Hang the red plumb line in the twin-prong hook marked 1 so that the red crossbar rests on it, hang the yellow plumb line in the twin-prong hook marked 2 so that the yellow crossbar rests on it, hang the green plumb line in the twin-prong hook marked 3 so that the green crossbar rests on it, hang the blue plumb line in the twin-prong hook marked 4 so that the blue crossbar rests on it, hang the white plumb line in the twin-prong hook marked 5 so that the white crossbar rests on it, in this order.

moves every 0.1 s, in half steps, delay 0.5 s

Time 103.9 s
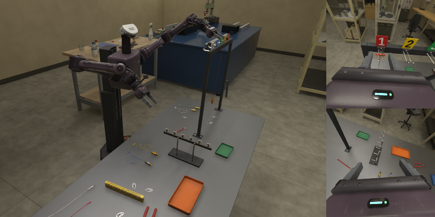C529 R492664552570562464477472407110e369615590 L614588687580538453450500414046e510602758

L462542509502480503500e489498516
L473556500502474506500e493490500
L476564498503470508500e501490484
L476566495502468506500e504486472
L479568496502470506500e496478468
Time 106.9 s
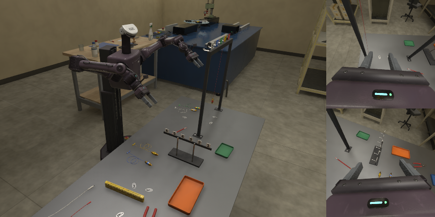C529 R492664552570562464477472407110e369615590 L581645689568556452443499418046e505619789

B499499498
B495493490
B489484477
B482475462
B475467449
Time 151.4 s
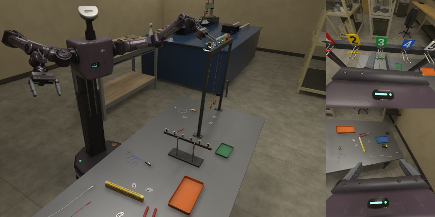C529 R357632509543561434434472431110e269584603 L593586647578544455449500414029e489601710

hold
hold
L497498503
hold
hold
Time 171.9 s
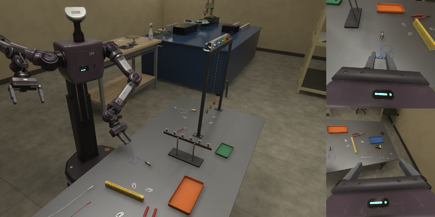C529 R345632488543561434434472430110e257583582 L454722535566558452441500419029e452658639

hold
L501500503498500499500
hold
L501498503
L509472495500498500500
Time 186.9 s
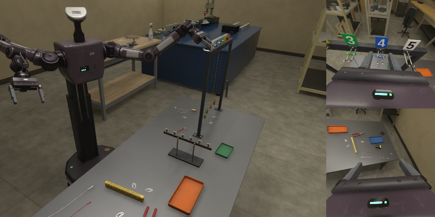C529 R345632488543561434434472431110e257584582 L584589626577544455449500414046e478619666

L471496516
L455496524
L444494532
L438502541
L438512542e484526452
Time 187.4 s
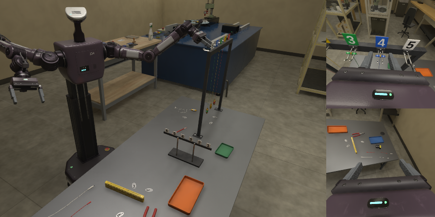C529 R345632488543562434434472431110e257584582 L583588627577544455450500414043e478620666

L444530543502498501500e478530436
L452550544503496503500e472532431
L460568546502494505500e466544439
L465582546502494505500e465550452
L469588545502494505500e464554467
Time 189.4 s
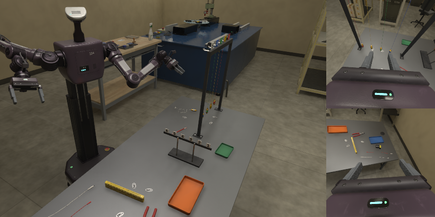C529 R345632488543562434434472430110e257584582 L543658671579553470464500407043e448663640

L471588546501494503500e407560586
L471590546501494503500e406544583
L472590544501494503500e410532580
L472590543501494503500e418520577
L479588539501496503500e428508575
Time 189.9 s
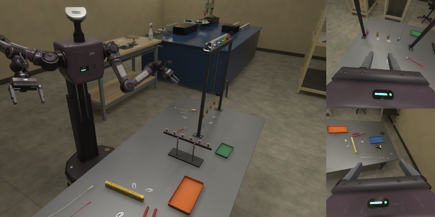C529 R345632488543562434434472430110e257584582 L535683684579556475469500405043e431681656

L485586533501496503500e439500574
L497582523501496503500e459496563
L506582511e477494553
L517574501e493492550
L519562495e504490545
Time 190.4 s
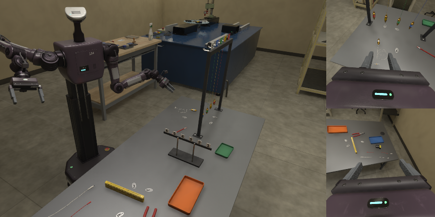C529 R345632488543562434434472430110e257584582 L528706694578558479474500403043e411689674

L517548497e507490538
L512532499e507492529
L505518498e503494523
L503506499e502496516
L500502500e500498509
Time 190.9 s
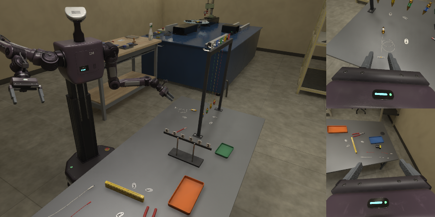C529 R345632488543562434434472430110e257583581 L530729698578560481476500403043e402687693

hold
hold
hold
hold
hold
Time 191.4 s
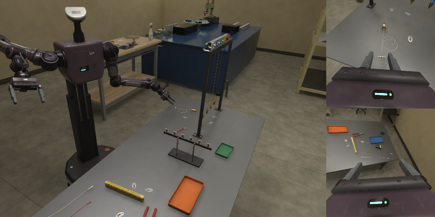C529 R345632488543561434434472430110e257584581 L532734697578560481476500403043e403686699

L500498500
L501498498
hold
hold
hold
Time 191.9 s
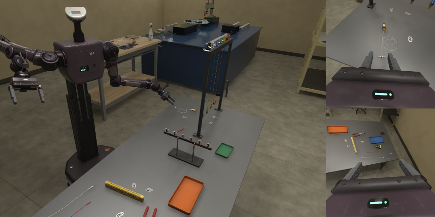C529 R345632488543562434434472431110e257584581 L532734697578560481476500403043e403686699

hold
hold
L499500502
L502504501
L504510500500498500500e506496507
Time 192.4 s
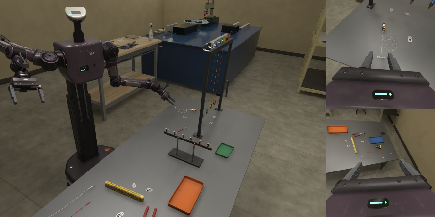C529 R345632488543562434434472430110e257584581 L533734697578560481476500403043e404686699

L508516497e507494514
L511524496500498500500e512494518
L511526494500496500500e515494515
L511524496e515494511
L508522497e514496508
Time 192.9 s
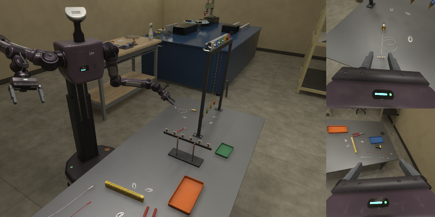C529 R345632488543561434434472431110e257584581 L533735697578560481476500403043e404686699

L505516498e511498509
L503510499e509496510
L502506501499498502500e506494511
L500506500e506494511
L500504500e506494511
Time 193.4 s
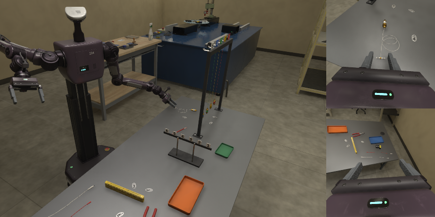C529 R345632488543561434434472431110e257583581 L536741695578560483478501402043e407684703

L500502500e505496509
hold
hold
L500502500500500500479
hold
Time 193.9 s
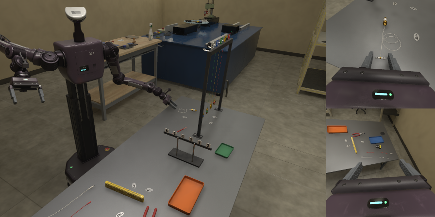C529 R345632488543561434434472431110e257583582 L537744695578560483479500402043e410682706

hold
hold
hold
hold
hold
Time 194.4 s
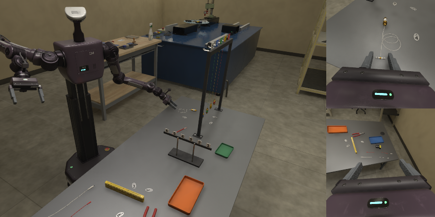C529 R345632488543561434434472430110e257583581 L537744695578560483479500402043e410682707

hold
hold
L501502503500500500490
hold
hold
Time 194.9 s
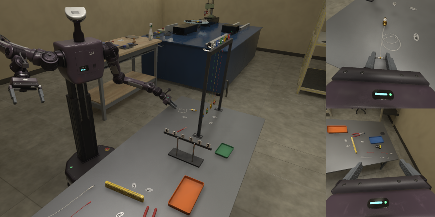C529 R345632488543562434434472430110e257583581 L537744694578560483479500402029e410682707

L499502502
hold
hold
hold
hold
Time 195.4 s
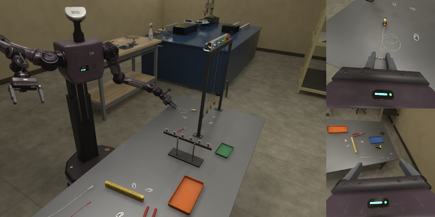C529 R345632488543561434434472430110e257583581 L537744694578560483479500402029e410682707

hold
hold
hold
L497498503
L494490504e495492515
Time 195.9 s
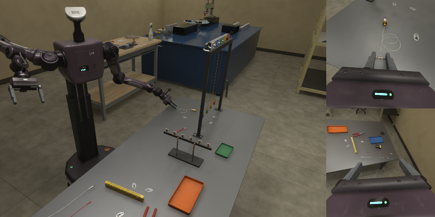C529 R345632488543561434434472430110e257583581 L537744694578560483479500402029e410682707

L489470504e486486531
L487450505
L495432502499502497500
L507418499499504497500
L522410494499504497500e513490515
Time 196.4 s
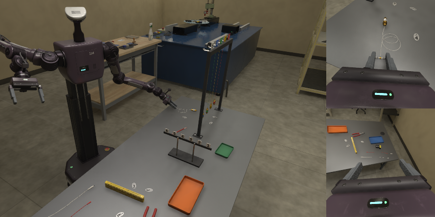C529 R345632488543562434434472430110e257583581 L537744695578560483479500402029e409682708

L535406489499504497500e528492510
L542402490500506496500e539490511
L542402490498506495500
L541402487497506497500
L541402487499506497500
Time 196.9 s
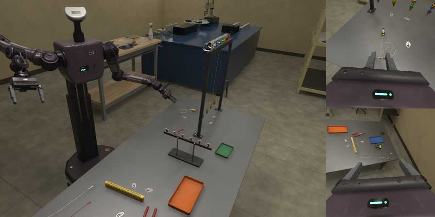C529 R345632488543561434434472431110e257583581 L537725694579559481477500403029e407678715

L540402489500506496500e557480505
L540402489498506495500e557480499
L540402489498504495500e563474501
L541402487497504497500e564466504
L541402487499506497500e566460503
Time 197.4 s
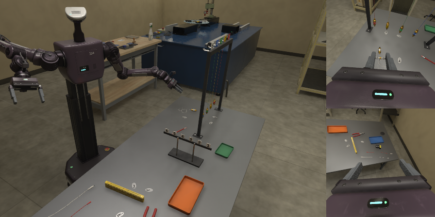C529 R345632488543561434434472431110e257584581 L548701691580556477472500404029e417675718

L540402489500506496500e565454500
L540402489498506495500e563450501
L540400489498506495500e563444501
L538402488e561438501
L539400486497504497500
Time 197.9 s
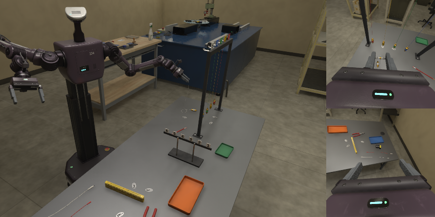C529 R345632488543561434434472431110e257584582 L560674688581553472468500405029e433668719

L539400486498506495500
L538402488498506495500
L533402489498506495500
L524404491e531414498
L511414496499504497500e522432494
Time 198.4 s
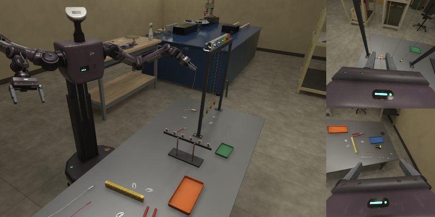C529 R345632488543561434434472431110e257584582 L573645684581549467463499407029e454649719

L498424499e512448497
L489440500
L487450501
L487458499
L488460493
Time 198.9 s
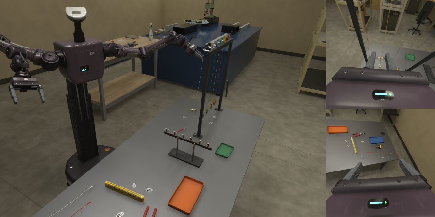C529 R345632488543561434434472431110e257584582 L581622681581546464459500409029e462630720

L490464474499502497500
L492468455
L492462440500502500500
L491452426500504500500
L489450416
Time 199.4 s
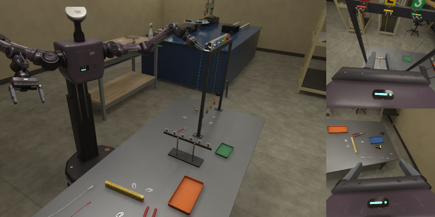C529 R345632489543561434434472431110e257583582 L579608681581546463458500409029e464620719

L485452415499502497500
L481456415499504497500
L474460416
L465466415500504500500
L458474416500504500500
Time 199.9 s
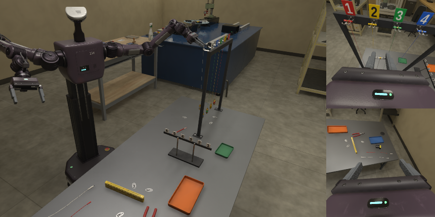C529 R345632488543562434434472431110e257583582 L578596664580545460456500410029e472617706

L457482420500504500500
L458488422
L464494423498504499500
L472496424
L481498428500504500500
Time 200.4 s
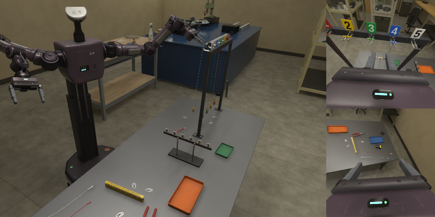C529 R345632488543561434434472431110e257583582 L571587640579545458453500412029e477614693

L488498438
L494498458
L497498477
hold
hold
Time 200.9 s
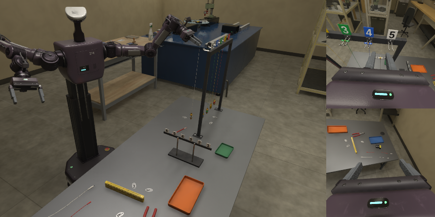C529 R345632488543561434434472431110e257583582 L563586619578545455450500413029e478614683

hold
hold
hold
hold
hold
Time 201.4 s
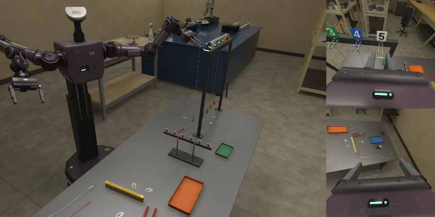C529 R345632488543561434434472431110e257583582 L563586612577545455450500413029e478613679

L495496502
hold
hold
hold
hold
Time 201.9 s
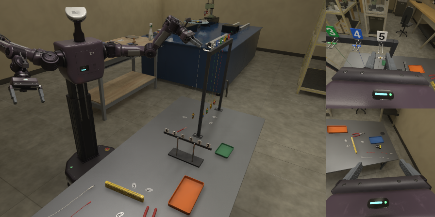C529 R345632488543562434434472431110e257583582 L563586612577545455450500413029e478613679

hold
hold
L503498499
L506498496
L509496495
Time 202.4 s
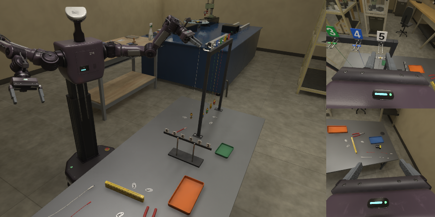C529 R345632488543561434434472431110e257583582 L563586612577545455450500413029e478613679

L509496495499500497500
L509498495
L511498496
L511496494
L510498493
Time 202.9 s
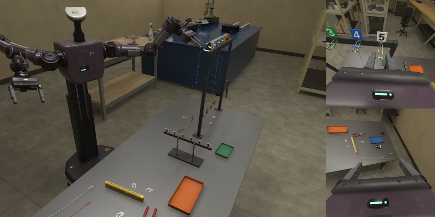C529 R345632488543561434434472431110e257583582 L564586611577545455450500413029e478613678

L510500493
L510500493
L510502493
L511506496
L511508496
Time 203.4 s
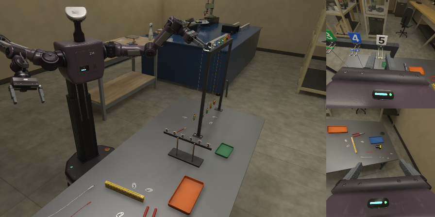C529 R345632488543561434434472431110e257583582 L568586609578544455450500414029e478612677

L511510496
L509508495
L503504497500502500517
L500500500
hold
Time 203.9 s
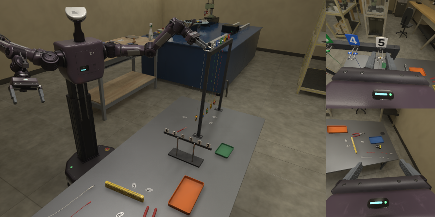C529 R345632488543561434434472431110e257583582 L571587607578544455450500414029e478611675

hold
hold
hold
hold
hold
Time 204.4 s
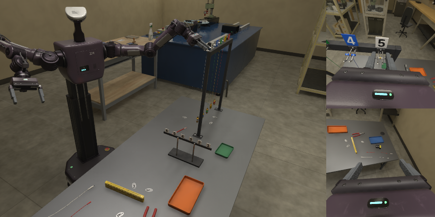C529 R345632488543561434434472431110e257583582 L573589606577544454449500414029e478611675

hold
hold
hold
hold
hold
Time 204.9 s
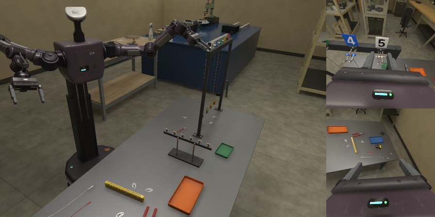C529 R345632488543561434434472431110e257583582 L573589606577544454449500414046e478611675

hold
hold
hold
L495498502
L491498505
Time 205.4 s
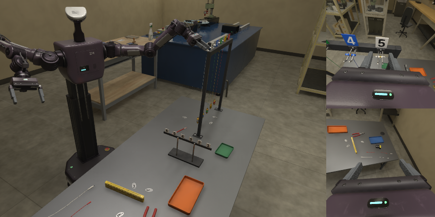C529 R345632488543561434434472431110e257583582 L573589606577544454449500414046e478611675

L479498513
L467496520e501516512
L452492529e499522513
L443492536e500520520
L437496538e499516528
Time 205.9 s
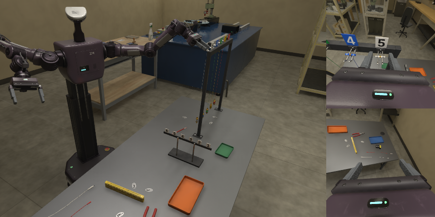C529 R345632488543562434434472430110e257583582 L573589606577544454449500414046e478611675

L435500539e497506542
L435510539502500501500e490488572
L436522537503500503500e483474593
L440532537504500506500e479474587
L443538534503500508500e474482574
